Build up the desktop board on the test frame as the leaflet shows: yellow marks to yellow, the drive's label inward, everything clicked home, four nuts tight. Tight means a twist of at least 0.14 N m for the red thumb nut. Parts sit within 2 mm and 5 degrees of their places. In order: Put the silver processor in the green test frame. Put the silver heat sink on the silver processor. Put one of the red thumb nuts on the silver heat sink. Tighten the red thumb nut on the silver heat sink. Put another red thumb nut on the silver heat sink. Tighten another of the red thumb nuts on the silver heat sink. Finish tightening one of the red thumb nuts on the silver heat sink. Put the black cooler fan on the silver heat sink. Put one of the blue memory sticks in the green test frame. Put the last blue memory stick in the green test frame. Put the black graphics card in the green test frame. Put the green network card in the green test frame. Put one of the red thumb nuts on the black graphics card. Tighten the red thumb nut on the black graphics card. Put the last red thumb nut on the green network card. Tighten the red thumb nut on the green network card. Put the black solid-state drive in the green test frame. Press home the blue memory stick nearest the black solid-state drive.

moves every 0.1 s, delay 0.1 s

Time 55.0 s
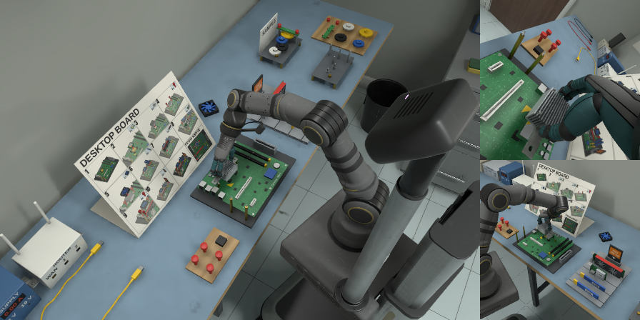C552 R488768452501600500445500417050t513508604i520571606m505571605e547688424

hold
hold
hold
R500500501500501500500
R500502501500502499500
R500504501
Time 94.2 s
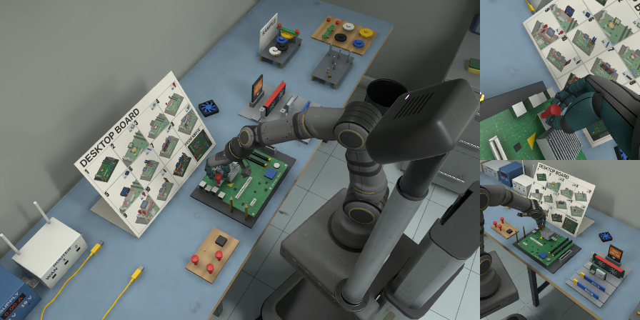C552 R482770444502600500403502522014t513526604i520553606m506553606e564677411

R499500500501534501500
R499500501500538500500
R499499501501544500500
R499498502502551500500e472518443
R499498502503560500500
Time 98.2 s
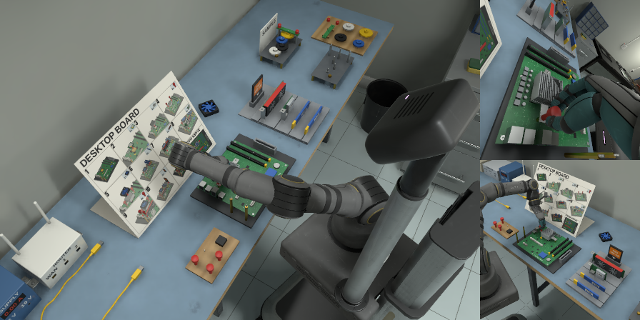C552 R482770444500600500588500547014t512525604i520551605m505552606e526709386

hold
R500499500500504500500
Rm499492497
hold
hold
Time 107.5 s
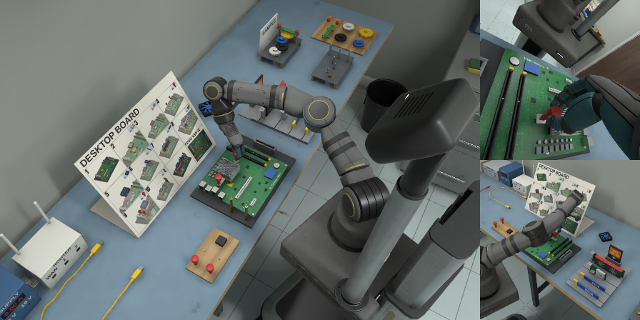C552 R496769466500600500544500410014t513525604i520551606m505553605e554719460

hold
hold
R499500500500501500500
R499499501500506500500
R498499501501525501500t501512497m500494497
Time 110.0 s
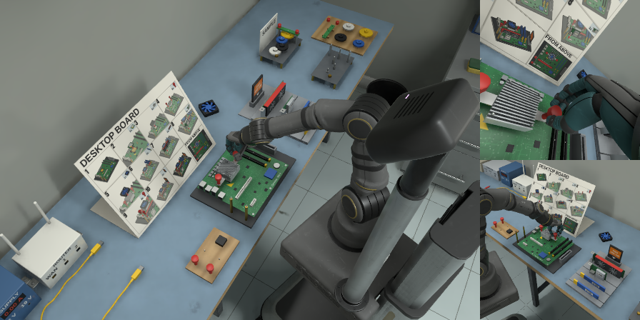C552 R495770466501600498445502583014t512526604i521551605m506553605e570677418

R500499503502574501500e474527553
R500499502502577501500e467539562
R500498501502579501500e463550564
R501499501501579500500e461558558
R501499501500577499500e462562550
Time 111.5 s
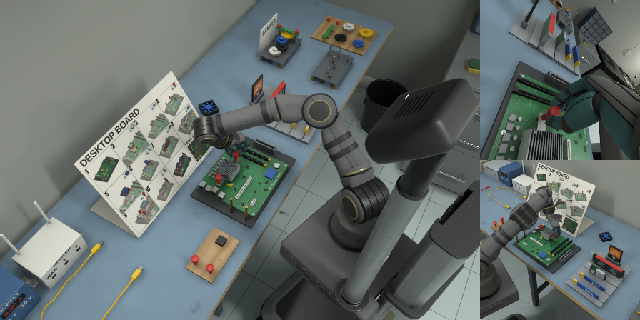C552 R495770466500600500583500556015t513525605i521551605m505553605e550703448

R500499501500435500500t499498500i500502500m500502500
R501499500500427500500t499498500i500502500m500503500
R501499499500423500500t499496500i500506500m500505500
R502500499500422500500m500503500
R502500499500421499500e567492504
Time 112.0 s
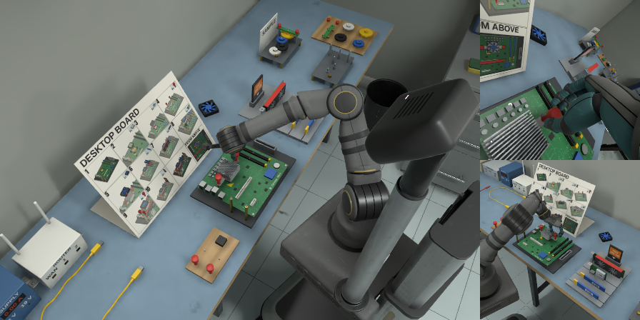C552 R495770467499600499513501599023t512520605i520555605m506558605e565695448

R501500499500421500500t500500499
R501499499500421500500e567522519
R500498500500422501500
R500497501500424502500t500501500
R500497502500426503500e540570536
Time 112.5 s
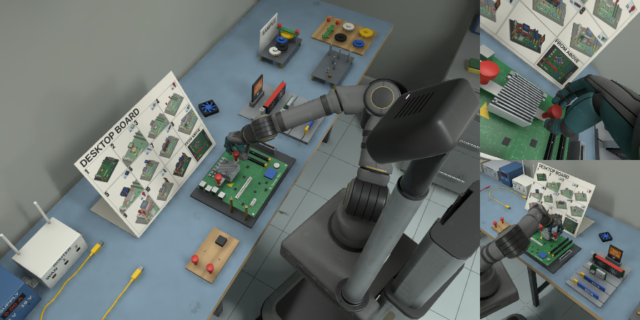C552 R496770466503600499421503561025t512520604i520558605m506558605e589697453

R500498503500426503500
R500499503499424503500e501567530
R500500502499422502500e479544522
R499500500498421501500e460519514
R498500499498420501500e445502508
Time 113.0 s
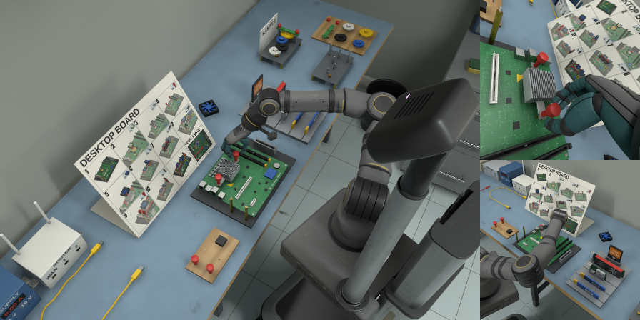C552 R496770467502600501406503467025t512521604i520558605m506558605e597721465

R498499499498421502500e433492502
R498498499498421502500e426493497
R499497499499421502500e423495491
R499497499499421501500e422499485
R500497500500422500500t500501500i500498500m500498500e426495477
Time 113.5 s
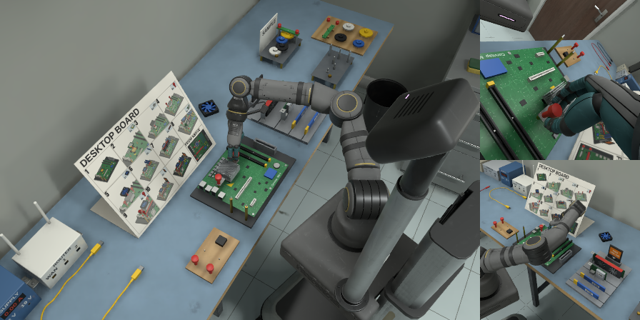C552 R495770467500600500482500402025t512521604i520558605m506558605e573721466

R500497500500440499500t500504500i500495500m500495500
R500497500m500495500
Rt500504500i500495500m500495500
Rt500504500i499499500m500499500
hold
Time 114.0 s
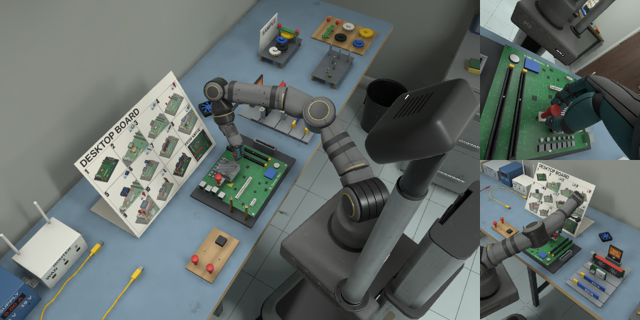C552 R495770466500600500542500409017t513524604i521554606m506554606e554720460

R500499501500502500500t500501500i499497499m500497499
R500499500500519500500t501504499i499494499m500495498
R501500500500542500500t501508497i499492498m500493497e533487509
R501499501500562500500t501510497
R501499501500573500500
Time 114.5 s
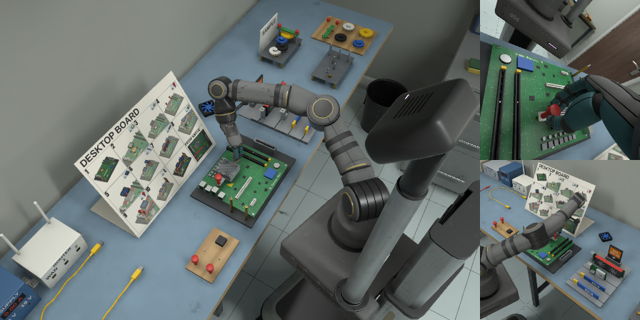C552 R495770466500600501521501402015t513526604i520553606m506553605e557719461

R500499501499577500500
R500499501499579501500e564459487
R500499501499579501500
R500499501499580501500
R500499500499579501500
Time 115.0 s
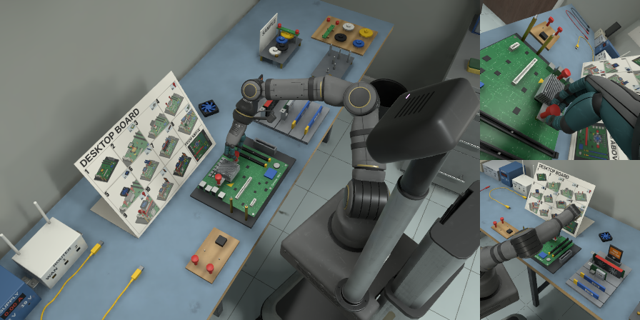C552 R495770466501600501429501430015t513525604i520553606m506552605e580706460

R500500500499579501500
R501500500500573501500
R501501501500567501500m499497500
R501501501501559501500
R501499501501549501500
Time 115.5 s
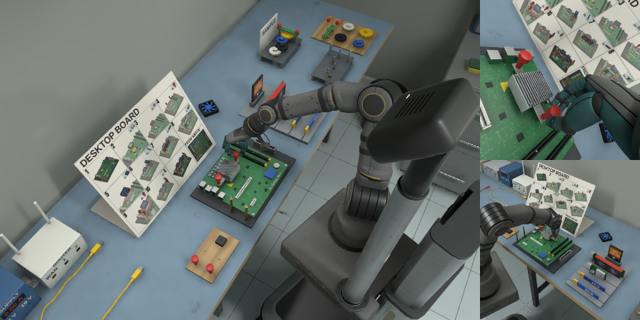C552 R495770466502600499402502521014t511525604i520552605m505552605e582683437

R500498501501538501500
R500497501500531501500e486494472
R500498501500527501500
R500498501501525501500
R499498501501525500500
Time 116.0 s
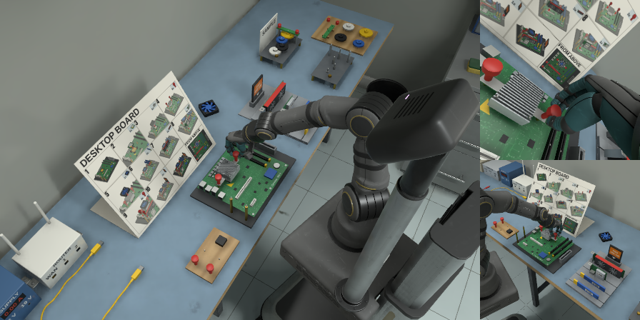C552 R496770466501600499424501565014t511525604i520552605m505552606e572677419

R499499501501535500500t503510497m500495497e493502503
R499499502501549500500
R499499502501562500500e484512531
R499498502502571500500e476522547
R499498502502576501500e470533561
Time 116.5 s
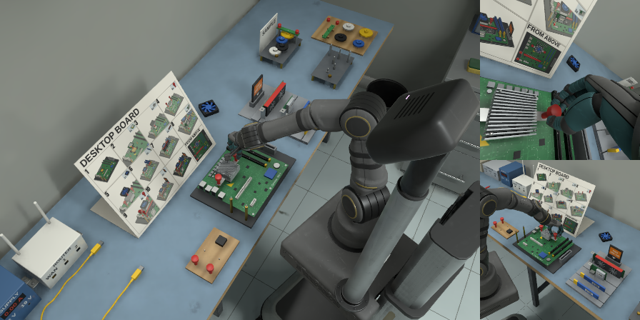C552 R496770466501600498470502595014t512526604i520553605m505552605e568678420

R499497502502578501500e465546565
R499498501501579500500e462556563
R500498501500579500500t504511497i500496499m500496499e460562554
R501499501500567499500e468555540
R502499500500545498500
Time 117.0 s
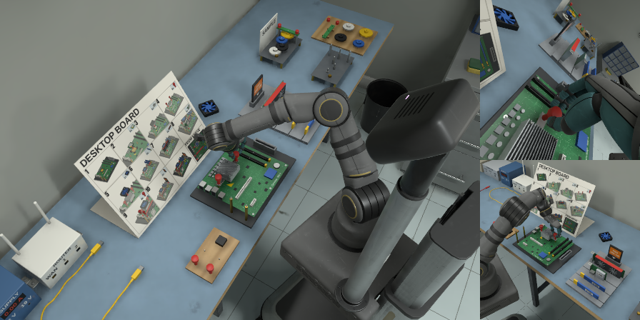C552 R495770466498600500566501575014t511525604i520551605m505553606e556694443

hold
hold
hold
R501499501
Rt503509498i499497499
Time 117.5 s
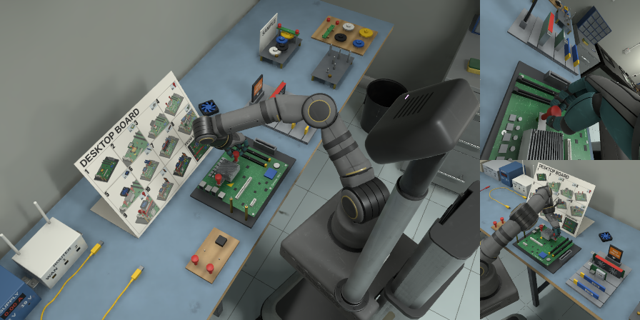C552 R495770466500600501585500553014t512525604i521551605m505553606e550703449

Rt501504499i499499500m500497499
R501500501499499500500t499500500i501500500m500500501
R500500501499486500500t500499500i500501500m500501500
R500500501500464500500t500499500i500502500m500502500
R500500500500443500500t500498500i500503500m500503499
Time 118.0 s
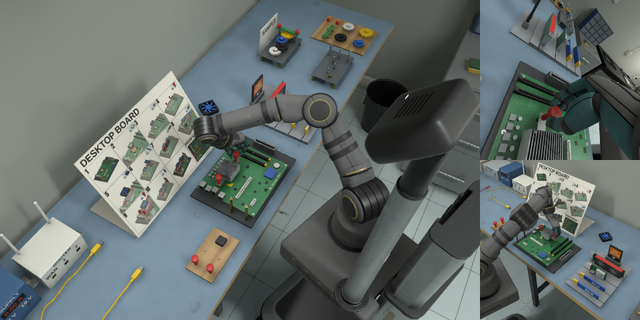C552 R495770467500600500581500558017t512523604i521552605m505554606e551703449

R501499500500430500500t500497500i500503500m500503500
R501499500500424500500t500497500i500503500m500503500
R501499500500422500500e562479500
R501500499500422500500
R501500499500421500500
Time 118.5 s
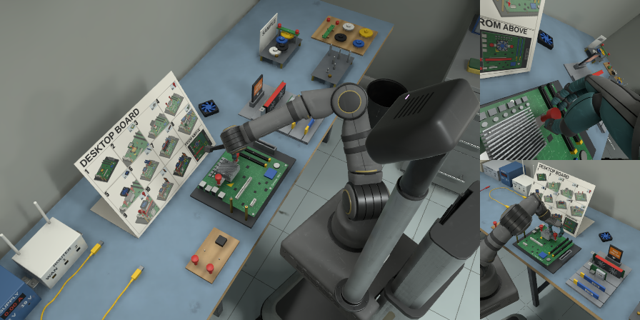C552 R495770467500600499502501600024t512520604i521556606m505558606e567694448

R501500499500421500500e568513514
R501499499500421501500i500502500m500501500
R501498500500423502500t501501500m500501499e558547529
R500497502500425503500m500500499
R499497503500427503500
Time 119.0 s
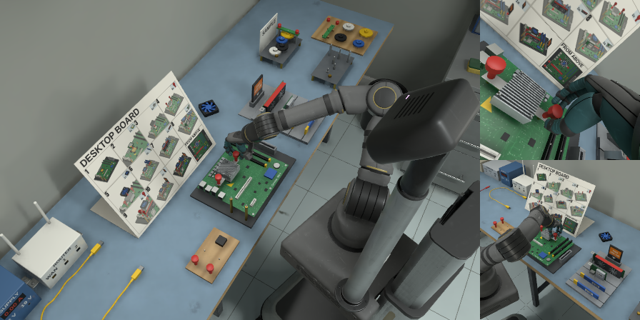C552 R496770466503600499415503552025t512520604i521558606m505559606e591698453

R499498503499426503500e510574534
R500499502499424502500e490555526
R500500501499422501500e470533519
R499500500499420501500e452511512
R499500499498420501500e438497506
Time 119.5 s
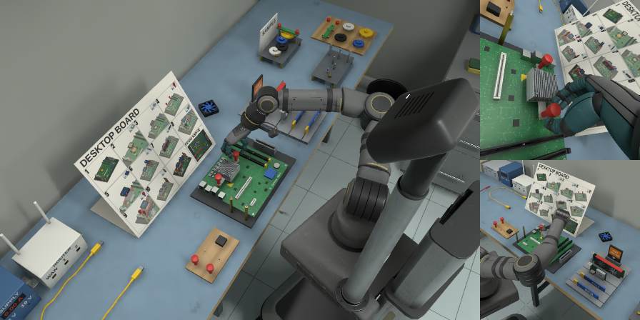C552 R496770467502600501409503458025t513521604i521558606m505558605e596721465

R498499499498420502500e429493500
R499498499498421501500e424493493
R499497500499421501500e421495487
R499497500499421500500e423498480
R499497500500430500500t500504500i499495500m500496500e434495477
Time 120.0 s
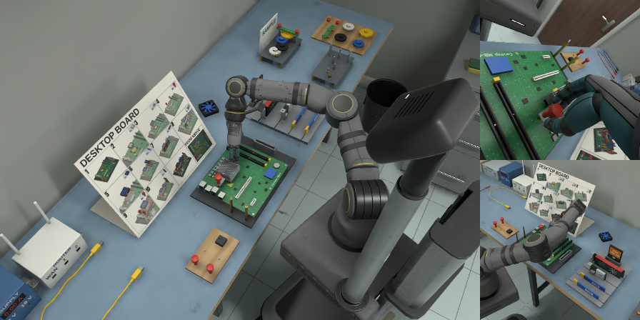C552 R495771467500600501492501400025t513521604i521558606m505558605e570721466

R499497499500452499500i499494500m500495500
Rt500504500i500494500
Rt500504500i500499499m500495500
R501498501i500500499m500495500
Rt500501500i499496499m500499500
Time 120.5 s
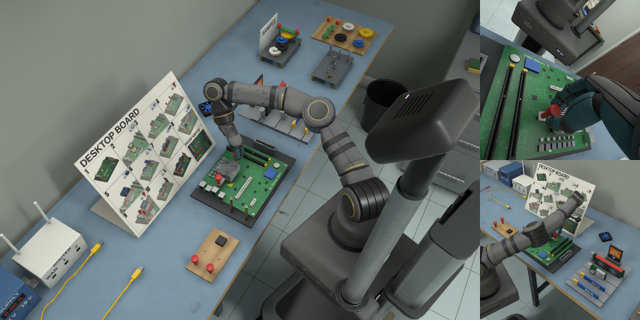C552 R495770466500600500543500410017t513525604i520555606m505554606e554720460

R501499501500509500500t500504499i499493499m500498498
R501500501500531500500t501506498m500497498
R501500501500553500500t501507498m500496498
R500499501500568500500t501508497i499494498e558477509
R500499501500575500500t501509497i499493498m500495498
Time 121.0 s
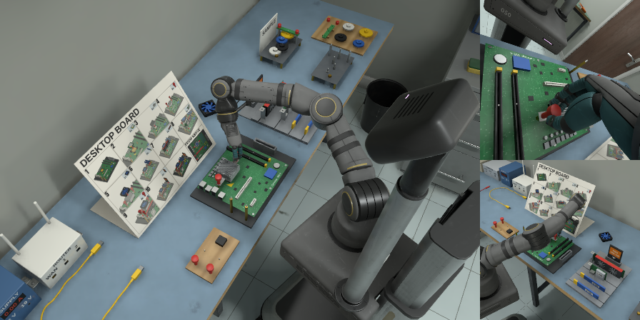C552 R495770466500600501512501401015t512526604i520553606m505553605e559718462

R500499501499578501500
R500499501499579501500e561455481
R500499500499580501500
R500499500499580501500t502509497
R501499500499579501500
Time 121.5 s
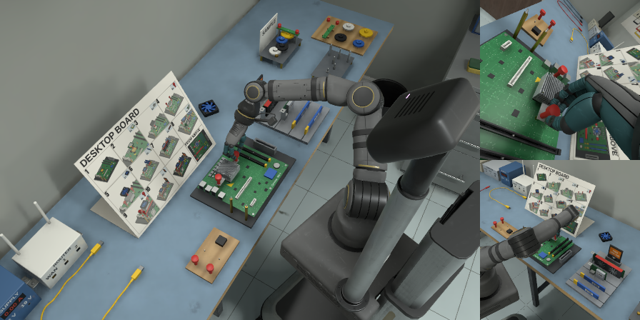C552 R495770466501600501422502438014t513525604i521552605m505551604e582704459

R501500500499576501500
R501500501500570501500
R501501501500564501500
R501500501501554501500
R500498501501543501500
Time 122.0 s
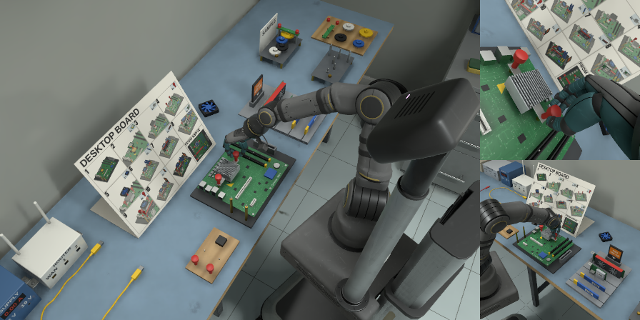C552 R495770466502600499404502528014t512525604i521551605m505551604e580682434

R500498500501534501500e479491461
R500498500501528501500e490496479
R500498501501526501500
R499498501501524500500
R499499501501527500500
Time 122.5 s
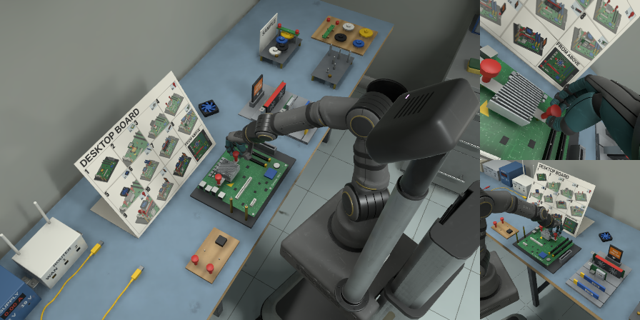C552 R496770466500600499426501567014t512525604i521552605m505552604e572677419

R499499501500539499500e490503506
R499499501501553499500t504510498m500497499e487508520
R499499502501566500500e481516538
R499498502502573500500e474527553
R498498502502577500500e467539562
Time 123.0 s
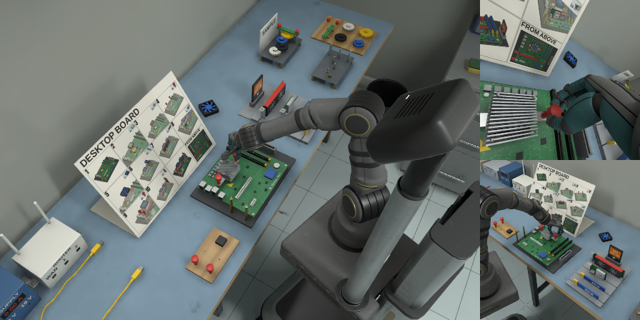C552 R496770466500600498478502597014t512525604i521552605m505552605e567679422

R499498502502578500500e462551565
R499498501502579499500e460558559
R500499501501576499500e462562550
R501499501500558498500
R502500501500536498500
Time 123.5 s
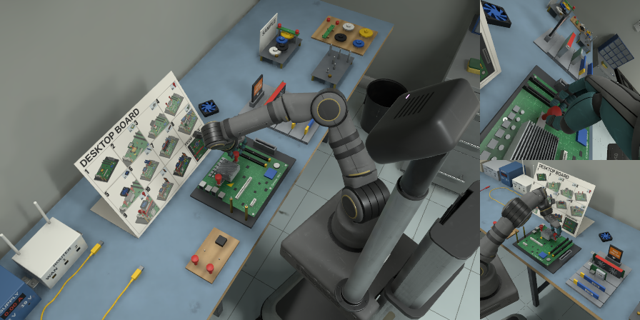C552 R495770466498600500571502570014t513526604i520551605m505554605e555696444

hold
Rt502508498i499497499
Rt502506498m500496498
Rt501506498
Rt501505499i499498500m500497499
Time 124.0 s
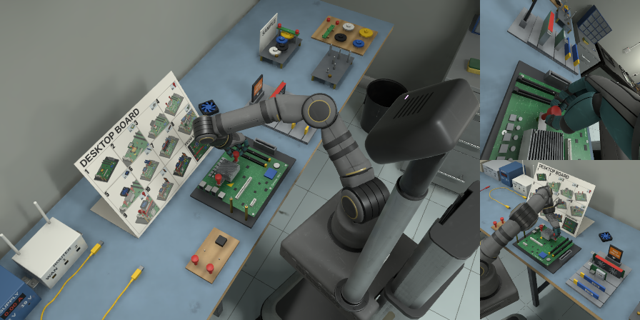C552 R495770466499600500585500553014t514525604i520551605m505553605e550703448

R501500501500499500500t500502500i500499500m500499500
R500500501500495500500t500500501i500501500m500501500
R500500501500477500500t500499500i500501500m500502500
R500500501500455500500t500499500i500502500m500502500e526483501
R501499500500437500500t500498499i500503500m500503500
R501499500500427500500t500497500i500504500m500503500
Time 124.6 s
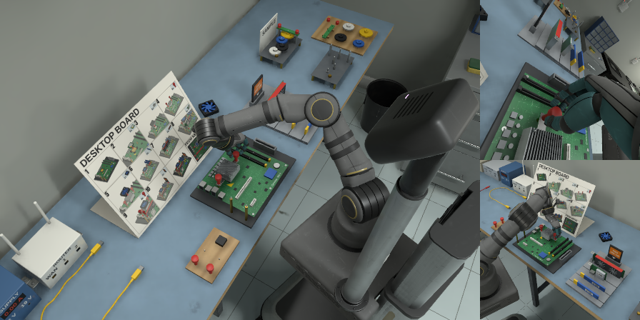C552 R495770467499600500574500568018t514523605i520552606m505555605e553701448

R501499499500423500500t500497500
R501500499500422499500t500498500
R501500499501421499500e566491504
R501500499501421500500
R501499499500421501500t500501500i500502500e568520517
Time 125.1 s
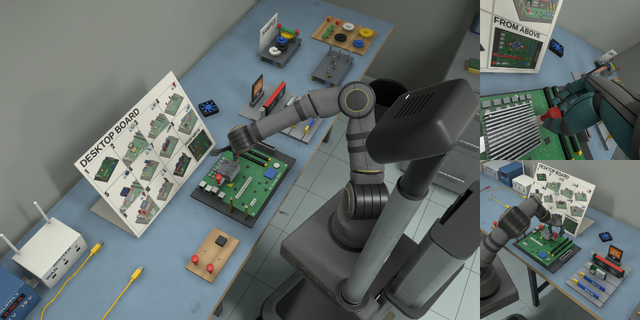C552 R495770467500600499484501599024t514520605i520556606m505558605e574692448

R501498499500422501500t499501500
R500497501500424502500e554553531
R500497502500426503500
R499497503500426503500
R499498503499424502500e502568531
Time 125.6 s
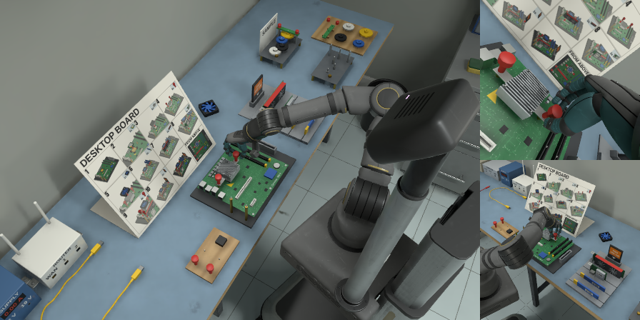C552 R496770466503600500407503537025t513521604i520558606m505558605e596705457

R499500502499423502500e481547523
R499501500498421501500e462524516
R499500499498420502500e447504509
R499499499498420502500e434492503
R499498499498420502500e427492497
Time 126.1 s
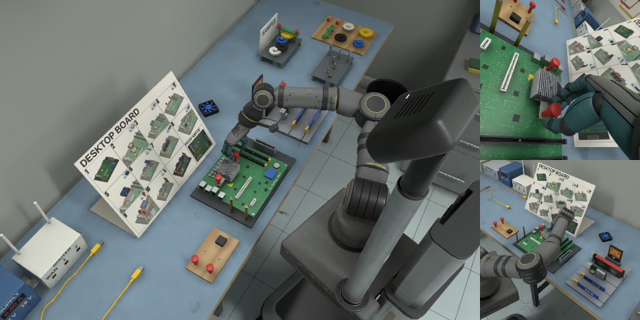C552 R496771467502600501419502441025t513521604i520558606m505558605e590722467

R498497500499421501500e422495491
R499497500499421501500e421497485
R499497500500422500500t500501500i500498500m501499500e425497478
R500497499500438499500t500505500i500494500m501495500
Re464496484
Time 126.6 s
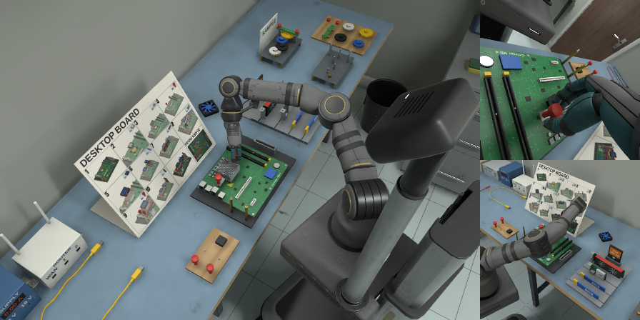C552 R495771467499600500511500401024t513521604i520558606m505558605e562721464

Rt499505500i500494500m500495500
Rt499504500i500499500m500499500
Rt500502499i499497499m500498499
R500499501500501500500t501506498i499495498m500496498
R500499501500517500500t501509497i499493498m499494498
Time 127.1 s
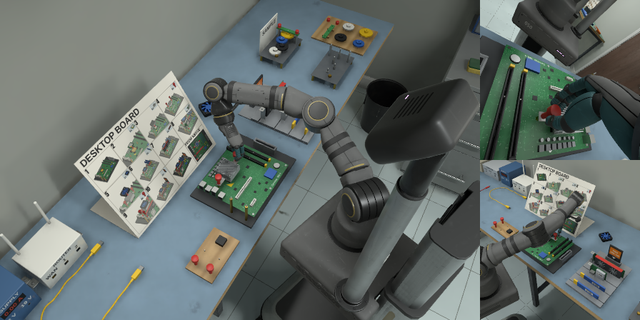C552 R495770466500600500543500410016t513525605i521554606m506554606e554720460

R500499501500540500500t501510497i499493498m499494498
R501499501500560500500
R500499501500572500500e562473507
R500498500500577501500
R500498500499579501500
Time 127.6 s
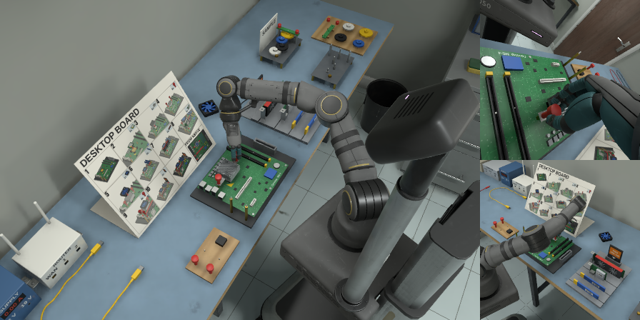C552 R495770466500600501495501400014t513526604i521553606m505553605e565716463

R500498500499579501500
R500499500499579501500
R500499500499579501500e526440449
R500499500499578501500
R500500501499574501500
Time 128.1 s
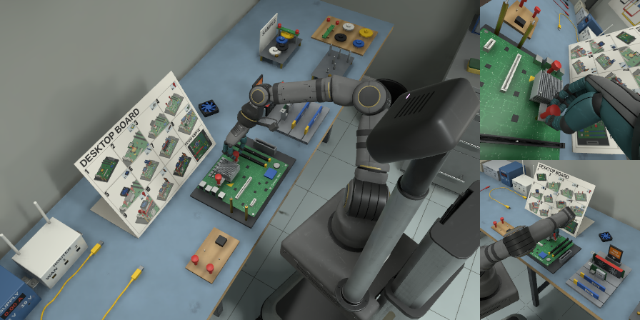C552 R495770466501600501411501454014t513525604i521552605m505551605e586698454

R501500501500568501500t501512497i499496499m500498499
R501500501501561501500
R500499502501550501500
R500498502501539501500
R500498501501530501500e485493472
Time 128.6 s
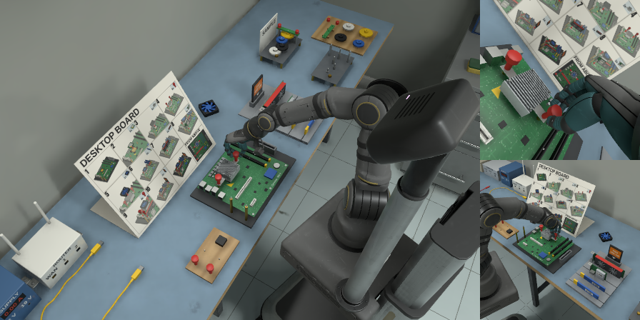C552 R495771466502600499408502540014t511526604i521552605m505552605e575679426

R500498501501526501500
R499498502501524501500
R499498502500525501500t503510497i498494498
R499499501500531500500e494502501
R499499502500544500500e491505511
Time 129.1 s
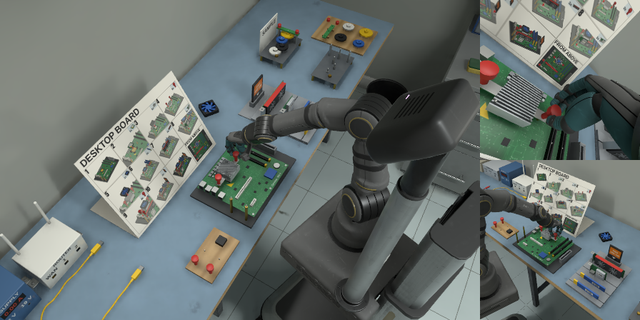C552 R496770466500600499429501570014t512526604i521552606m505553605e570677418

R499499502501558500500e486510526
R499498502502569500500e479519542
R499498502502575501500e472530556
R499498502502577501500e466542563
R499498502501578501500e462553563
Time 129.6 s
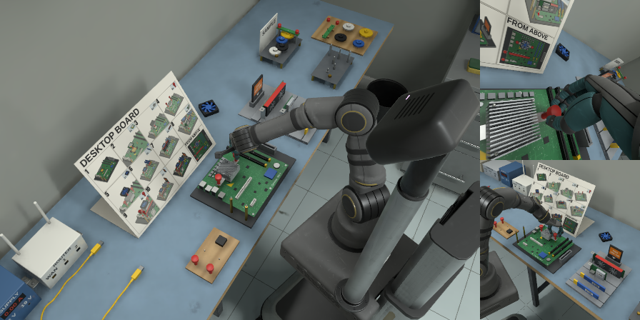C552 R495770466501600499493501600014t512525604i520552605m505552605e565681428

R500498501501579500500e461559555
R501499501500573499500e465559544
R502500501500552498500
Ri500496499m501494497
hold
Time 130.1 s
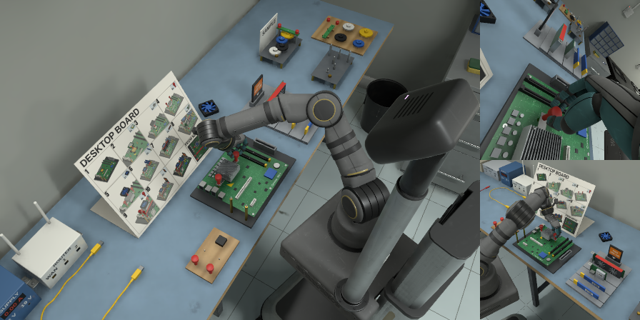C552 R495770467499600501578501562014t511526604i519551605m505554606e552701447

hold
R501499500499502500500
hold
hold
R501500501499499500500t502507498i499498499m499496499
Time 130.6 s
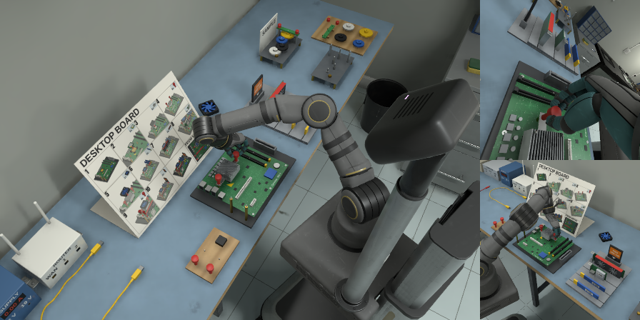C552 R495770466500600501585500553014t513525604i520551605m506553605e550703449

R501500501500494500500t500502500i500499500m500499500
R501500501500475500500t500499500i500501500m500501500
R500500501500453500500t500499500i500502500m501502500
R500500500500436500500t500498500i500503500m500502500
R501499500500427500500t500498500i500503500m500503500e551474500
